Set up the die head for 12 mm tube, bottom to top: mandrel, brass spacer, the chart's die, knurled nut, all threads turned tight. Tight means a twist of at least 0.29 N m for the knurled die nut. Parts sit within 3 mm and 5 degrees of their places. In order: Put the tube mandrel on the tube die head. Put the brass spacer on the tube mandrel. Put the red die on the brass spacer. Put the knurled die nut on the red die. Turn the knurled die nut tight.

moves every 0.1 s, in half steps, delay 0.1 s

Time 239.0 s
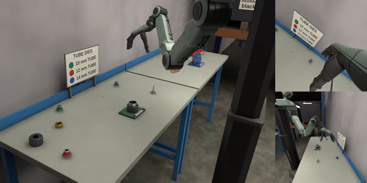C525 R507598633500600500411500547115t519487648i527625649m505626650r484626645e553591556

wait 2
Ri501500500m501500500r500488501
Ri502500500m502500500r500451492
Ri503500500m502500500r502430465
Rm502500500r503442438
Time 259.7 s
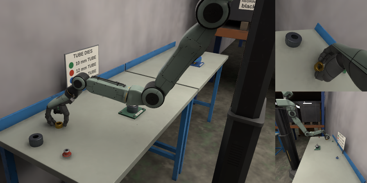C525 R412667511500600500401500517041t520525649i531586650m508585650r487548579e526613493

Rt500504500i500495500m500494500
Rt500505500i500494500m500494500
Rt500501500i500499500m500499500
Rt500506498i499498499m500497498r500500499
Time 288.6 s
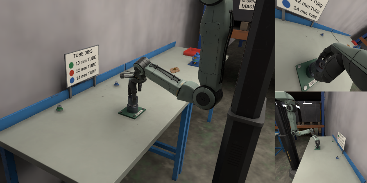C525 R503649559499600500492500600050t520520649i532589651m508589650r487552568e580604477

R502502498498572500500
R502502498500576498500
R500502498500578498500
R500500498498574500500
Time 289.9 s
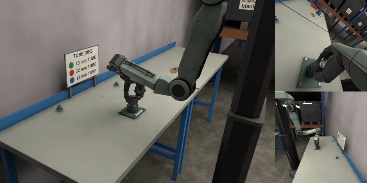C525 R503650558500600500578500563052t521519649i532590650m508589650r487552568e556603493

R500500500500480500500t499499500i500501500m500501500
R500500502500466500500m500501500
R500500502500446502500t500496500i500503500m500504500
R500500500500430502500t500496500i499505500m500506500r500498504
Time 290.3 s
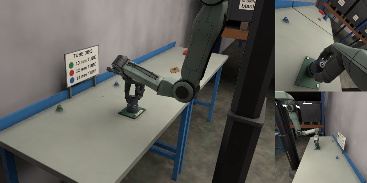C525 R503650558500600500563500578055t520517649i532592650m508591650r487552568e560603490

R500500500502422502500t499498500i499504500r500497507
R500498500502422502500t499501500r500497508
R500498500502426500500r500499506
R500500502502432502500r500499505
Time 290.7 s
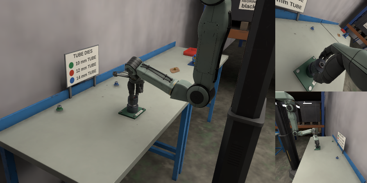C525 R503650558500600499511501599062t520515649i531596650m508596650r487549575e574604482

R500500502500436502500m501500500
R500498502500442502500
R500498500502446502500
R498500500502446502500
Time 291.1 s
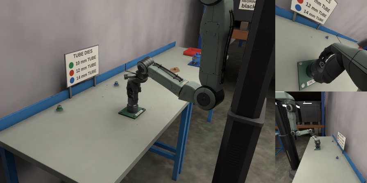C525 R503650559500600499465501594061t520516649i531596650m508596650r487548579e581603475

R498500500500448502500
R500500502500448502500
R500500502500448500500
R500500500500448500500
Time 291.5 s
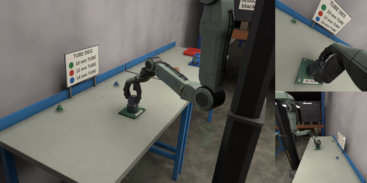C525 R503650558500600500431500572061t520516649i531596650m509596650r487548579e580603473

R500500500500448500500
R500500500500444500500
R500498500500440500500
R500500500498436500500
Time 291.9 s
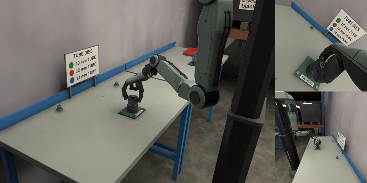C525 R503650558500600500407500538061t520516649i531596650m509596650r487548579e576604476

R500502500498430500500
R500500500500424500500
R500500500498422500500
R500500500498426500500
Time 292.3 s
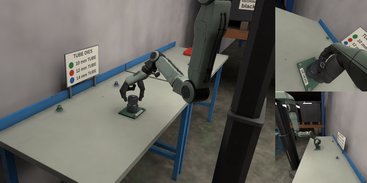C525 R503650558499600501401499484061t520516649i531596650m509596650r487548579e569604488

R500500500498438500500
R500500498498456498500
R500500498498478498500
hold
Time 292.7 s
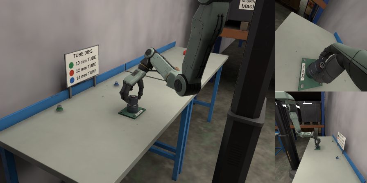C525 R503650558499600500416499446061t520516649i531596650m509596650r487548579e563602501

hold
Rt500501500i500499500m500499500
Rt500504500i500496500m500496500
R500500502500502500500t500505500i500495500m500495500
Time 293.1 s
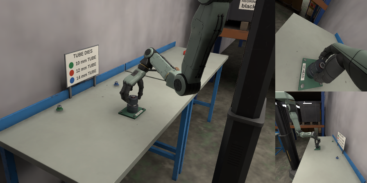C525 R503650558500600500416499446060t520516649i531595650m509596650r487548579e563602502

R500500500500504500500t500505500i500495500m500495500
R500500500500504500500t500499500i500495500m500495500
R498500500500508500500i500495500m500495500
R498500500500520500500t500503500i500499500m500498500
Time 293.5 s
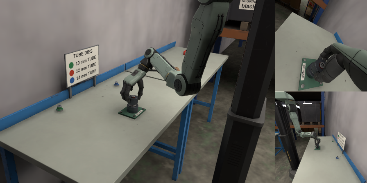C525 R503650558500600500415499448053t520517649i531590650m509591650r487548579e563602502

R500500500502534500500t501512499i499498500m499497499r500501498
R502500500502554500500t501520497i499495499m499494498r500500496
R500500500500570500500t502520497i499493499m500493498
R500500500500576500500t502520496i499490498m500491497r500500497
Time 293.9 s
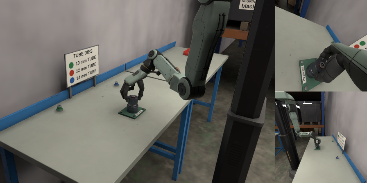C525 R503650559500600500402500478050t519520649i531589650m508589650r487548576e566604495

R498500500502578500500i499489498r500500497
R498500500502572500500r500500497
R500500500502566500500t503520497m500491498r500501497
R500500500502562500500r500501497
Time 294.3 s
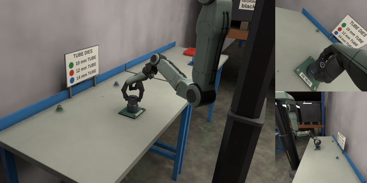C525 R503650559500600500406500533049t518520648i531588650m508589649r487548573e573604480

R500498500502556500500
R500500500500554498500r500501497
R500500500500552498500
R500500500502552500500
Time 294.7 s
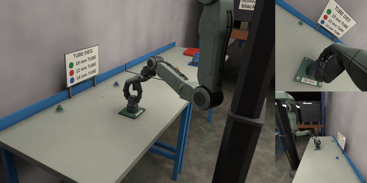C525 R503650559500600500428500570049t519520649i531588650m508589650r487550569e579603473

R500500500502552500500r499502499
R500498500500552500500
R500500502500554500500
R500500502500554500500
